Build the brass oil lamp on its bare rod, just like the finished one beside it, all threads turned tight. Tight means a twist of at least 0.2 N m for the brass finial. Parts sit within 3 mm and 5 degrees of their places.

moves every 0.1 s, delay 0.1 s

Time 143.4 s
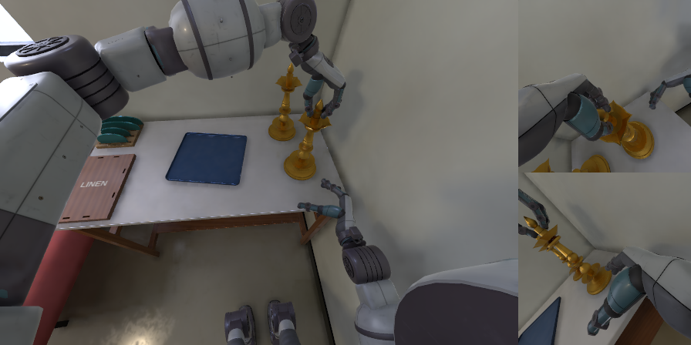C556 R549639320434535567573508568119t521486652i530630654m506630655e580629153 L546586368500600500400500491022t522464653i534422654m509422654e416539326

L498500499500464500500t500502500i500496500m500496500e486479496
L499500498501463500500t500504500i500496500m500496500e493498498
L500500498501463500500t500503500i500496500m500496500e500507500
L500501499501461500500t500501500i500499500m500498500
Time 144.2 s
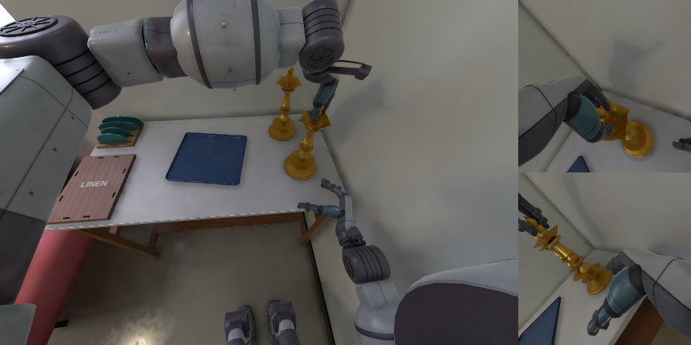C556 R549639320434535567573508568119t521486652i530630654m506630655e581629153 L546586368501600499456500410031t522467653i534417654m509416654e418534327

L503500501501444501500
L503500500501443502500e561487507
L503501500500443502500t500501500e564480504
L502498502500443503500e565474500
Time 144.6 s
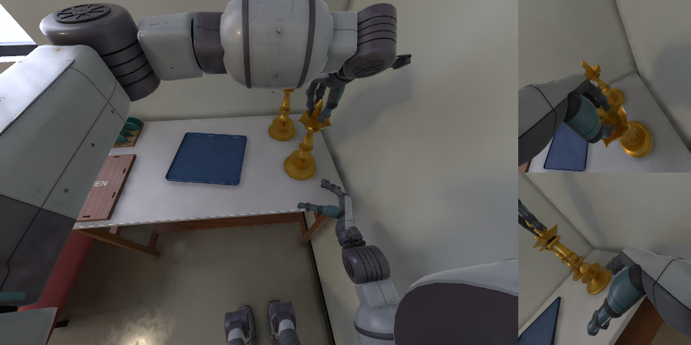C556 R549639320434535567573508568119t521486652i530630654m506630655e580629153 L547586368502600499532499405032t522468653i534416654m509416654e437531330

L500499502500446503500e558478497
L499499502500453502500e547485496
L498499502500469502500e530490496
L498499501500487502500
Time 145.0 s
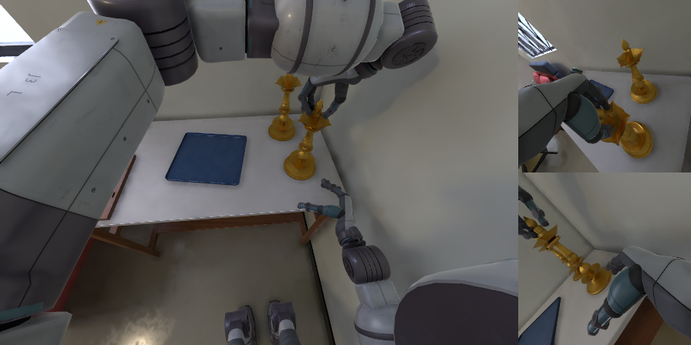C556 R549639320434535567573508568119t521486652i530630654m506630655e580629153 L547586369502600500586499449032t522469653i534416654m509416654e458523329

hold
hold
hold
L501500500
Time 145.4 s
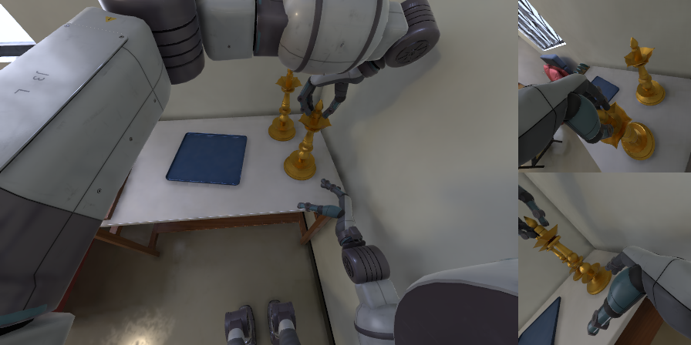C556 R549639321434535567573508568119t521486652i530630654m506630655e580629153 L547586369500600500589500454032t522469653i534416654m509416654e462522329

Lt500499500i500501500m500502500
Lt500497500i500503500m500505500
L500500500500501500500
Li500503500m500505500
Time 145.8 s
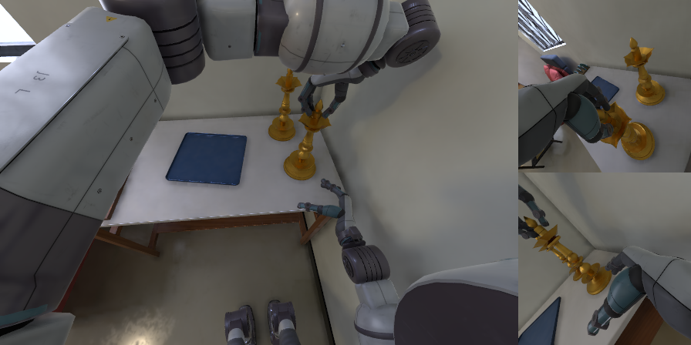C556 R549639321434535567573508568119t521486652i530630654m506630655e580629153 L547586369500600500589500454028t522467653i534418654m509419654e462522329

L500501500500501500500t500498500i500503500m500505500
L500501500500501500500t499498501i500503501m499500500
L500501499500508500500t499497501i500503501m500499500
L501500498500523500500t500501500i500505500
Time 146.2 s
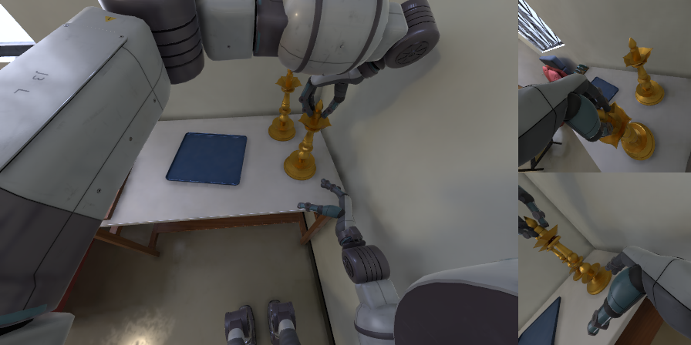C556 R549639321434535567573508568119t521486652i530630654m506630655e580629153 L547586369500600500586500449023t521464653i534422655m509420655e461522329

L500500498500538500500t500502500i500506500e466484500
L499500497499549499500i500506500
L498500498499554499500t500493499i499503499m500503499e444487498
L498501498499557499500t501486497i498506497m499506498
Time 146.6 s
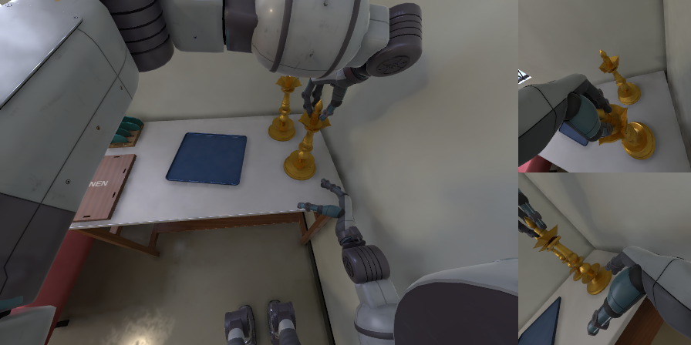C556 R549639321434535567573508568119t521486652i530630654m506630655e580629153 L547586369499600500548500412024t521466653i535424656m509420655e450517329

L498500498499557499500t502480495i497510496m499509497e439502495
L497500499499555498500
L497500500499552498500i498511496m500509497e447511492
L497500501499546498500t500484495m500508497e459502491
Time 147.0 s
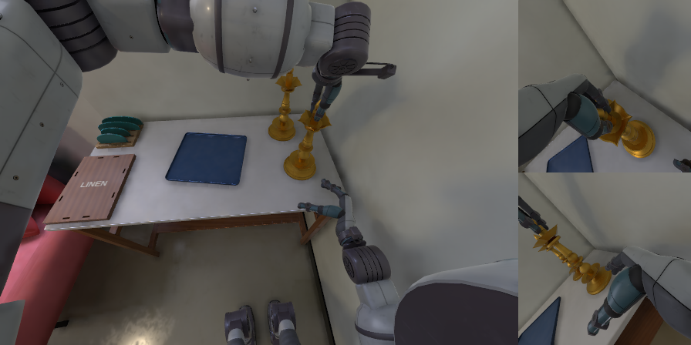C556 R549639320434535567573508568119t521486652i530630654m506630655e580629153 L546586368499600500471500404018t523461653i534424655m508422654e428517327

L497500501499542498500i498512496
L498500501499539499500t499484495e476509495
L498500501498537499500
L498500502498535499500
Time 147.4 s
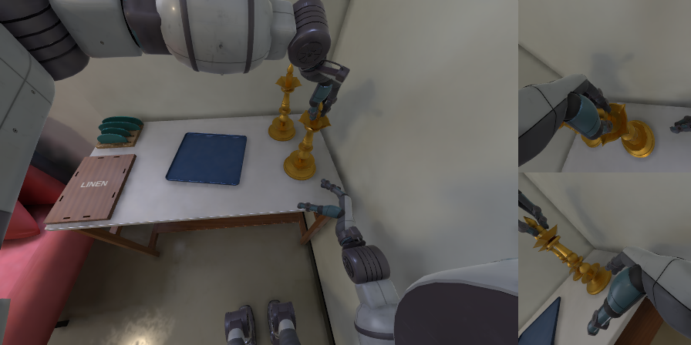C556 R549639320434535567573508568119t521486652i530630654m506630655e580629153 L546586368499600501419500442017t523460653i534424655m509422654e414520325

L499500502498535499500
L500499502499535499500e504538504
L501499502499535499500e513553506
L501499502498528499500
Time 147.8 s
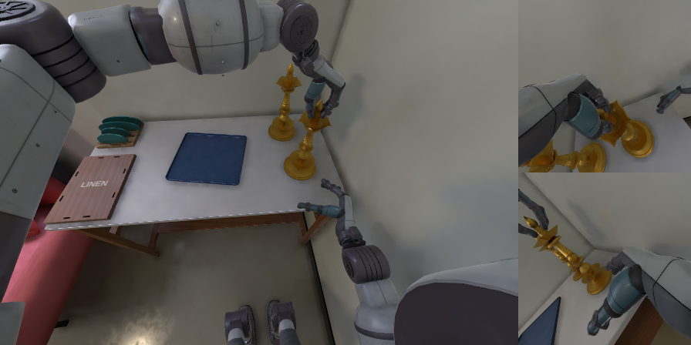C556 R549639321434535567573508568119t521486652i530630654m506630655e580629153 L546586368500600501402500481017t523461653i534424655m509422654e414530326

L501499501498515499500t498483495i498511497
hold
hold
hold
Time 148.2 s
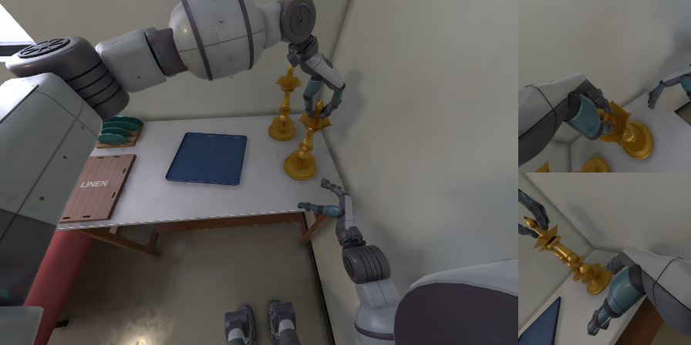C556 R549639320434535567573508568119t521486652i530630654m506630655e580629153 L546586368501600500400501501018t522462653i534425655m509423654e417541327

Lt499491498i499505499m500503499
L501499501500499500500t501500500i500499500m500501500
L501499501500498500500m500499500
L500500501500496500500t500500499i500499500
L499500501499484501500t499500500i500499500m500499500
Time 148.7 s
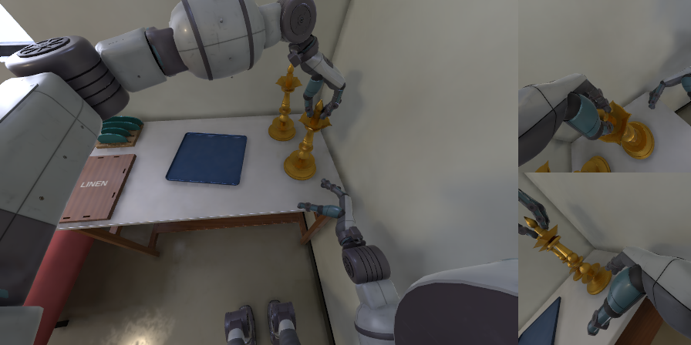C556 R549639320434535567573508568119t521486652i530630654m506630655e580629153 L546586369500600500400500499021t523464654i534423655m509422654e417540327

L498500500500471501500i500499500m500498500
L498500499501464500500t500504500i500495500m500495500e486480496
L499501498501463499500t500506500i499491499m500493500e491500497
L500500499500463499500t500504500m500495500e500509500
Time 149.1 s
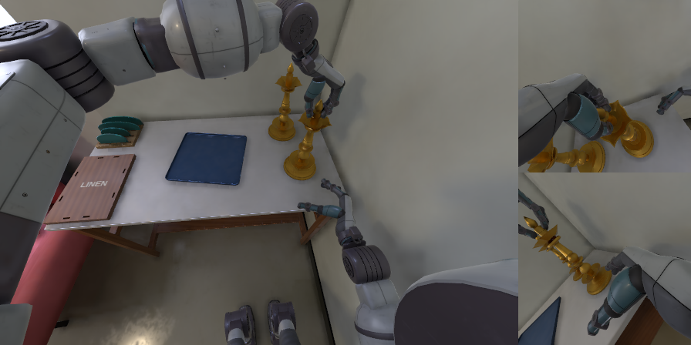C556 R549639320434535567573508568119t521486652i530630654m506630655e580629153 L546586368499600500406499467025t522465653i534420656m509420654e413535326

L501501500500461500500i500497499m500498500
L501500500501459501500i500501500
L502500499501457501500t499500500
L503499498501453501500
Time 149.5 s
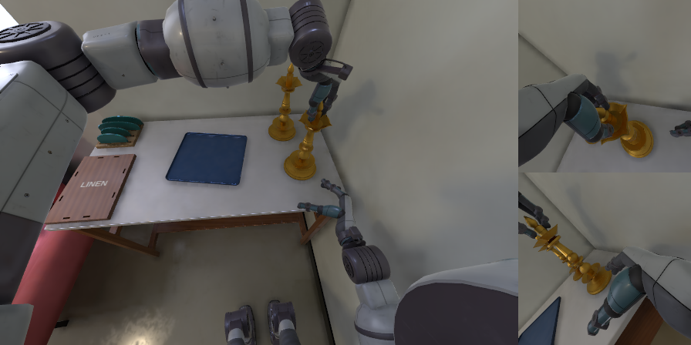C556 R549639320434535567573508568119t521486652i530630654m506630655e581629153 L546586368500600499437500422034t522469653i534414654m509415654e415535326

L503500499501448501500e545489509
L503500500501445502500
L503500500501443502500e561487507
L503501500500442502500e564481504
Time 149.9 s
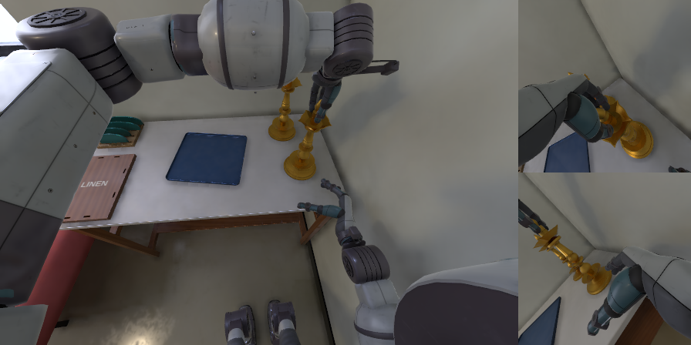C556 R549639321434535567573508568119t521486652i530630654m506630655e580629153 L546586368502600499503499400034t521469653i533415655m509415654e431532330

L502499501501443503500e564474500
L501499501500447503500e557477497
L500499502500453502500e547485496
L499498502500469502500e530491496
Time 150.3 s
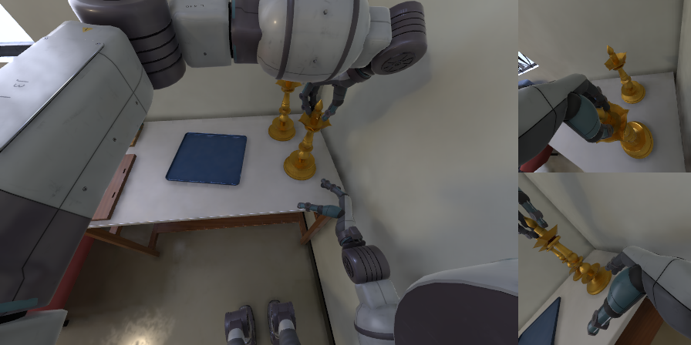C556 R549639320434535567573508568119t521486652i530630654m506630655e580629153 L547586369502600500573499432034t521469653i533415655m509415654e454524330

hold
hold
L499501499
hold
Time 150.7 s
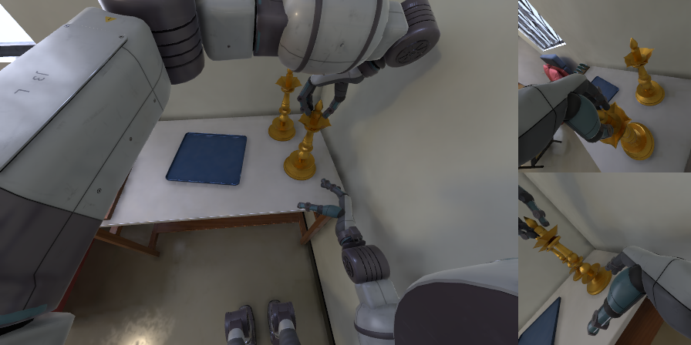C556 R549639321434535567573508568119t521486652i530630654m506630655e580629153 L547586369500600500589500454034t521469653i533415655m509415654e462522329

hold
Lt500497500i500503500m500502500
Lt500494500i500505500m500505500
L500500500500501500500i500505500
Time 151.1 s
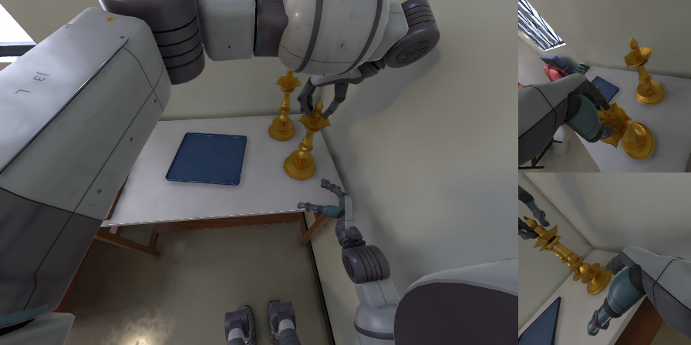C556 R549639321434535567573508568119t521486652i530630654m506630655e580629153 L547586369500600500589500454033t521469653i533416655m509415654e462522329

Lt500495500i500506500m500505500
L500501500500501500500t500500499i500506500m500505500
L500501500500504500500i500506500m500505500
L500501499500518500500t500501500i500503500m500499500
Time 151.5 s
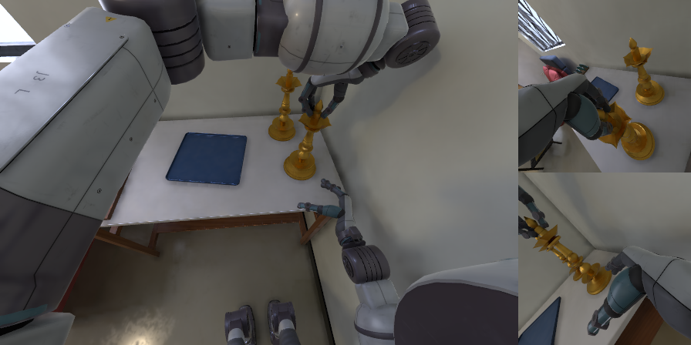C556 R549639321434535567573508568119t521486652i530630654m506630655e580629153 L547586369500600500588500453022t521464654i534423655m509421655e462522329

L501500498499534499500t501492499i500502499m500502499e472487501
L500500497499547499500t501485497i499506497m500506497
L498500497500553499500t502480494i498509496m500509496e448487499
L498500498500556499500t501483495e442492497
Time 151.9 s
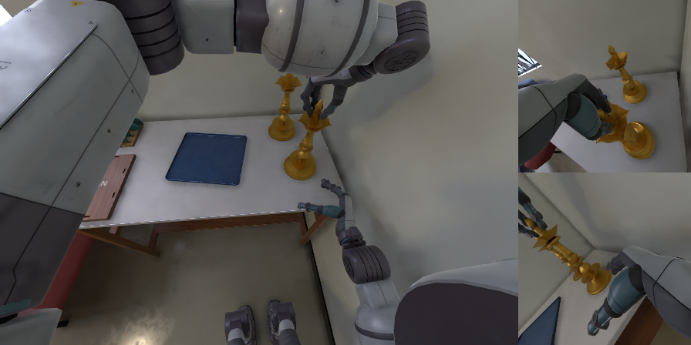C556 R549639320434535567573508568119t521486652i530630654m506630655e580629153 L547586368499600500553500415018t522461653i534424654m509421654e447517329

L497500499499557499500i498510497m500509497e440499495
L497500499499556499500e440505493
L496500500499553498500
L496500500499548498500e456507492
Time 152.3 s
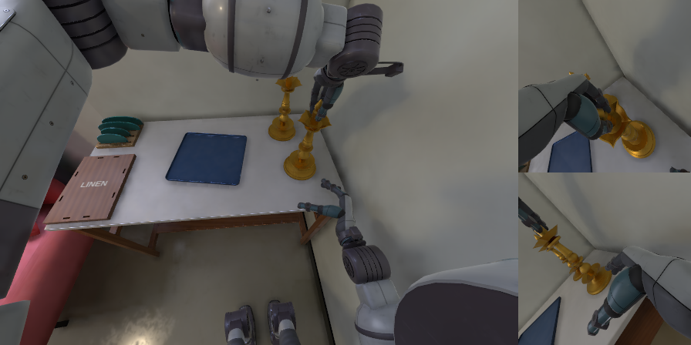C556 R549639320434535567573508568119t521486652i530630654m506630655e581629153 L547586368498600500486500401017t523461653i534424654m509422654e430516328

L497500501499543498500e467504493
L497500501499540499500
L497500502498538499500
L497500502498536499500e489519499
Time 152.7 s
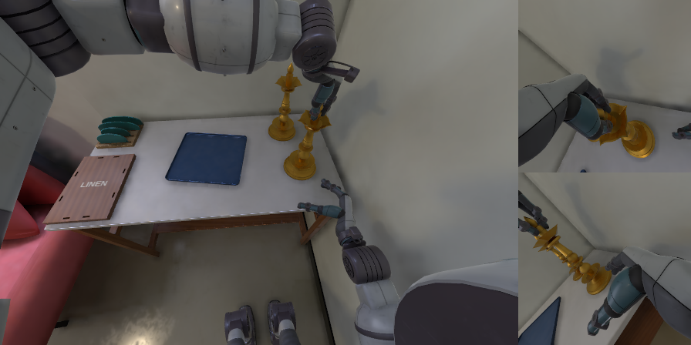C556 R549639320434535567573508568119t521486652i530630654m506630655e580629153 L546586368499600501425500434017t523460653i534424655m509422654e414521325

L498500502498534499500
L499500502499534499500
L501500502499535499500t498484495e510552506
L501499502498532499500e516552506
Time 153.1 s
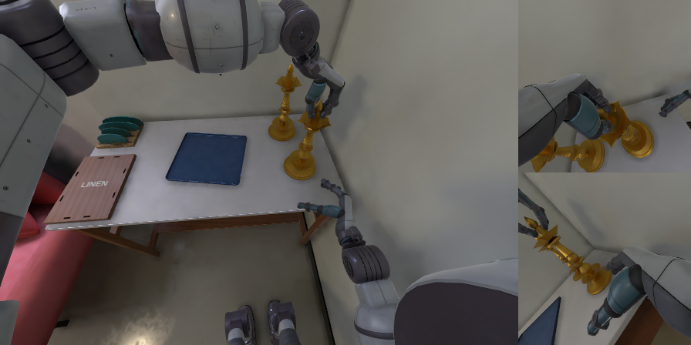C556 R549640321434535567573508568119t521486652i530630654m506630655e580629153 L546586368500600501404500471017t523461653i534424655m509422654e413528326

L501500502498519499500
L501499502499507500500
hold
hold
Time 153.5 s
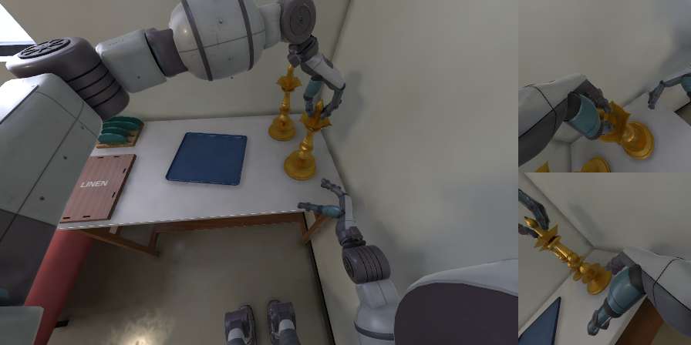C556 R549639320434535567573508568119t521486652i530630654m506630655e580629153 L546586368501600501400501501017t522461653i534425654m509423654e417541327

Lt499489497i499506498m500505498
L501500502499498500500t500497500i500501500m500501500
Lt500501500i500499500m500499500
L500500502500496500500
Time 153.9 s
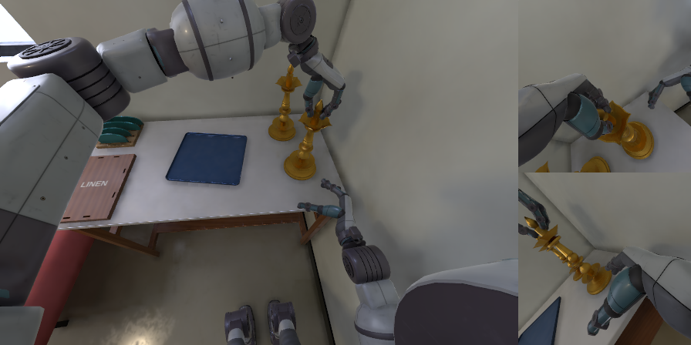C556 R549639320434535567573508568119t521486652i530630654m506630655e580629153 L546586368500600500400500500018t523462653i534425655m509423654e418541327

L499500501500484501500i500499500m500499500
L498500500500471501500t500500499i500499500m500499500
L498500499500464500500t500503500i500496500m500496500e486480496
L499500499501463499500t499506500i499492499m500494500e493499498
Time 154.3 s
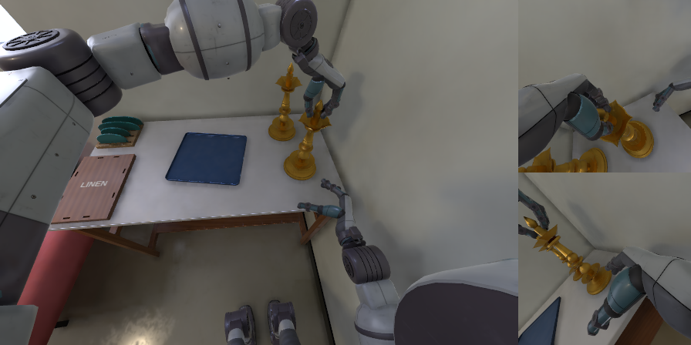C556 R549639320434535567573508568119t521486652i530630654m506630655e580629153 L546586368499600500404499473022t523464653i534422655m509421655e413535326

L499500500501462500500t499505500i499492499m500494500e499508500
L499501500500461500500m500497500
L501499499501459500500i500499500
L502500498501457501500i500501501
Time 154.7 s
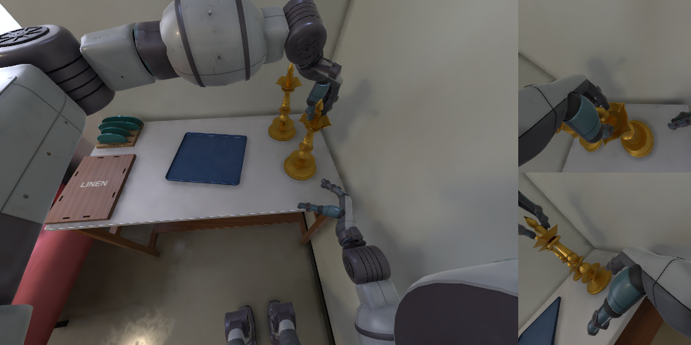C556 R549639320434535567573508568119t521486652i530630654m506630655e581629153 L545586368500600499431500427035t522469653i533413654m509415655e415535326

L503500498501453501500e534488508
L503500499501449501500i500501500
L503500500501445501500e555491509
L503501499500443502500e561488507
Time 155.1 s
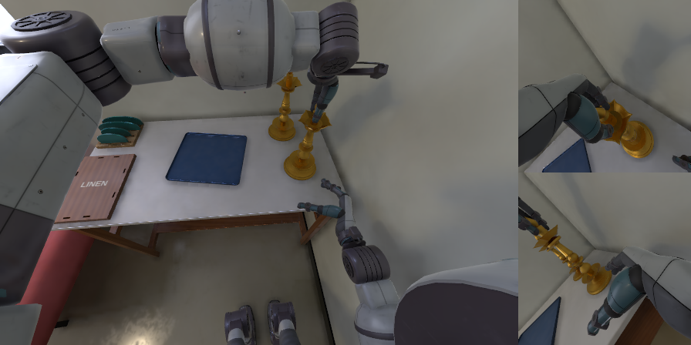C556 R549639321434535567573508568119t521486652i530630654m506630655e580629153 L546586368501600500483500401034t522469653i533415655m509415655e425533329

L503499500500442502500e565479504
L502499500500443503500e564474500
L501500500500447503500e556477497
L500498501500454502500e548485496
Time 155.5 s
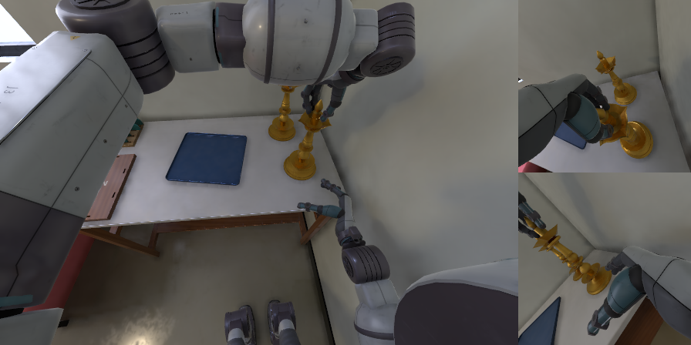C556 R549639320434535567573508568119t521486652i530630654m506630655e580629153 L547586368502600500560499420034t522469653i533415654m509415655e449527330

L499499501500469502500e532492497
hold
hold
hold
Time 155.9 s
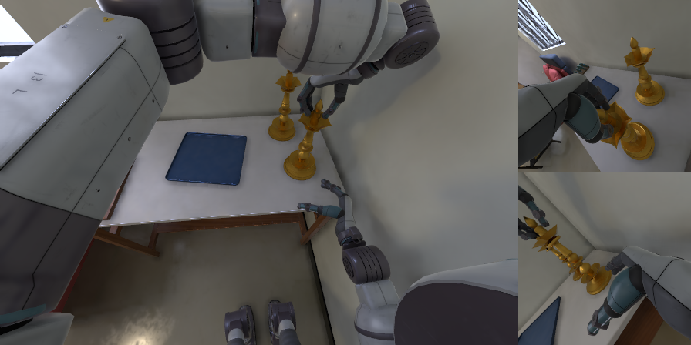C556 R549639320434535567573508568119t521486652i530630654m506630655e580629153 L546586368500600501589500454034t522469653i533415654m509415655e461522329

hold
hold
Lt500498500i500502500m500503500
Lt500496500i500504500m500505500
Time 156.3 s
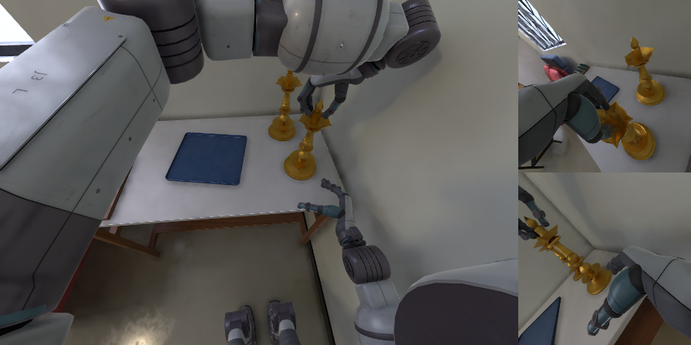C556 R549639320434535567573508568119t521486652i530630654m506630655e580629153 L547586368500600500589500454034t522469653i533415654m509415654e462522329

L500500500499501500500m500505500
Lt499497500i500504500m500505500
L500500500500502500500t499497500i500504500m500505500
L500501500500504500500i500504500m500505500
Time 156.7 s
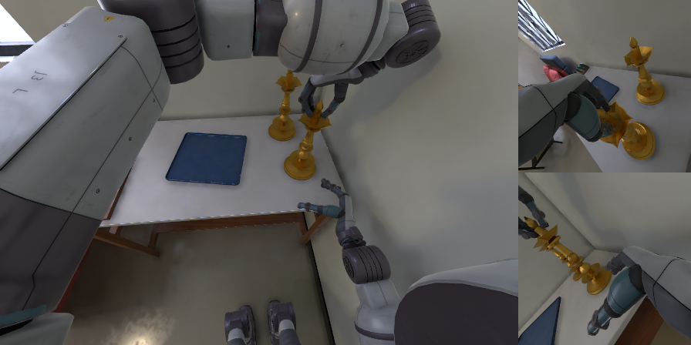C556 R549639320434535567573508568119t521486652i530630654m506630655e580629153 L547586368500600500588500453024t521465653i533420654m509421655e462522329

L501501499500518500500t500497500i500504500m500502500e486491500
L501501498500533499500t500501500i500504500m500500499
L500500498500547499500t500499500i500501500m500503499e457485500
L499500498499554499500t501493498i499503498m500506498e446486498
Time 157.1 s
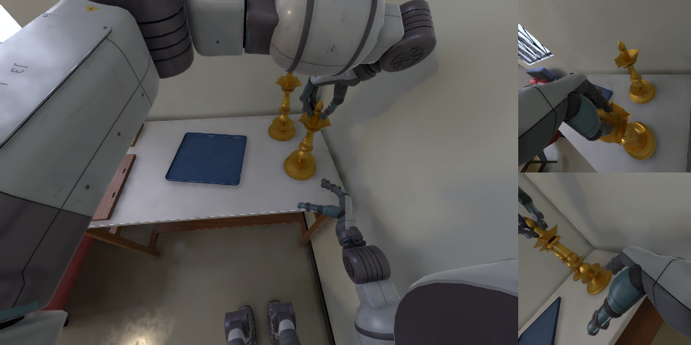C556 R549639320434535567573508568119t521486652i530630654m506630655e580629153 L547586368500600500574500433021t521463653i534422655m509422655e456519329

L498500498499557499500t501487497i499506498m500508498
L498500499499557499500t501486496i499508497m499508497e439500495
L498501499499555498500
L498500500499553498500t500488497e447511493
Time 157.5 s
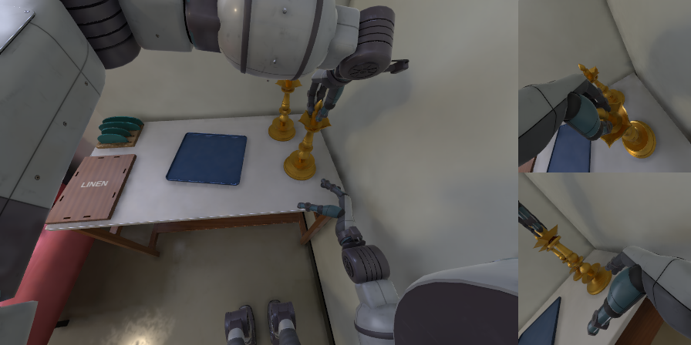C556 R549640320434535566573508568119t521486652i530630654m506630655e581629153 L546587368499600500506500400018t522461653i534422654m509424655e435516328

L498500500499548498500m500508497e458505492
L498500500499543498500e467502492
L498500500499540498500
L499500501499538499500
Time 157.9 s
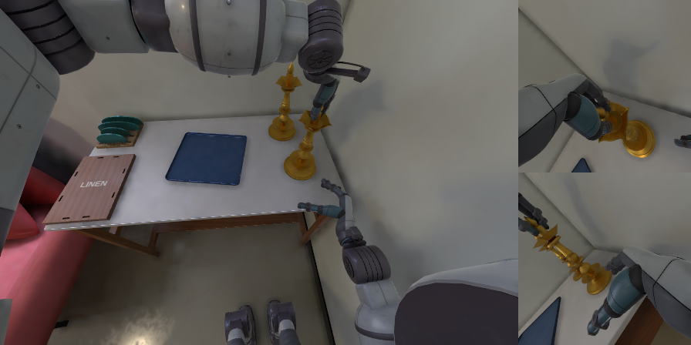C556 R549639320434535567573508568119t521486652i530630654m506630655e580629153 L546586368499600501435500424018t522461653i534422654m509424654e415519325

L499500501498536499500
L499500501498535499500e497523502
L500500501498535499500
L502500500499535499500e509550505
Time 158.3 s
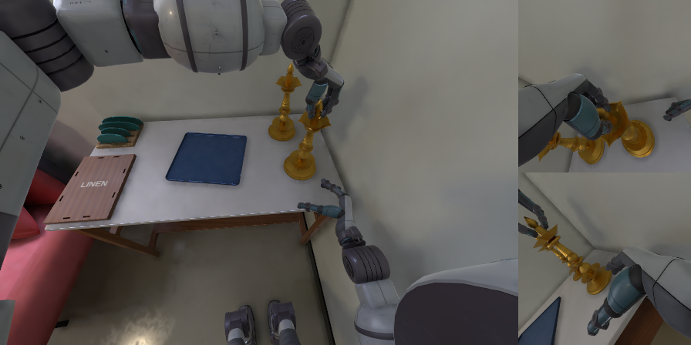C556 R549639320434535567573508568119t521486652i530630654m506630655e580629153 L546586368499600501408500460018t522461653i534422654m509424654e413525325

L502500500499531499500e516553506
L501500500498519499500
hold
hold
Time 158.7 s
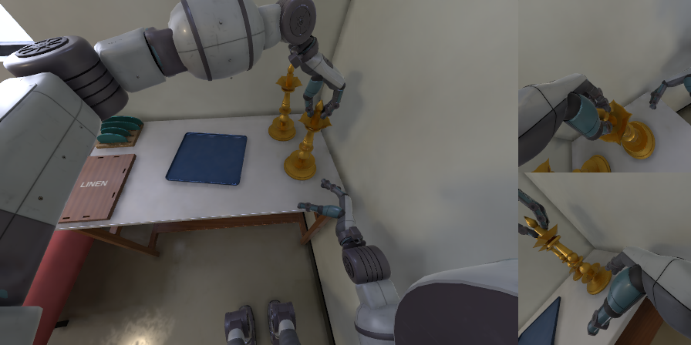C556 R549639320434535567573508568119t521486652i530630654m506630655e580629153 L546586368501600500400501501018t522462653i534423654m509425654e418541326

Lt500490497i499505499m500505498
Lt500495499i499503500m500503499
Lt500499500i500501500m500501500
L500500500500499501500t501500500i500500499m500499500
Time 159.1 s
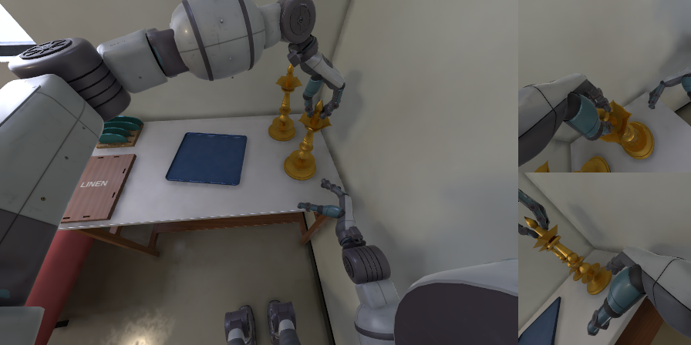C556 R549639320434535567573508568119t521486652i530630654m506630655e580629153 L546586369501600500400501500019t521463653i534423655m509425654e418541327

Lt500500499i500499500
L500500499500494500500t500501500i500499500m500499500
L499500499500481500500i500499500m500499500
L498500499500469500500t500503500i500496500m500496500
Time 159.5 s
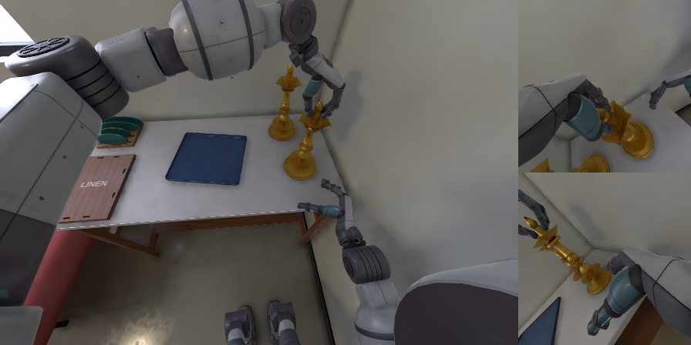C556 R549639320434535567573508568119t521486652i530630654m506630655e580629153 L546586368500600500401500489022t521465653i534421654m509423655e416539326

L497500499501464500500t500505500i500495500m500491500e486481496
L499500498501463500500t500504500i500495500m500491499e493500498
L500500499501462500500m500495500e500506500
L501501500501461500500m501500500
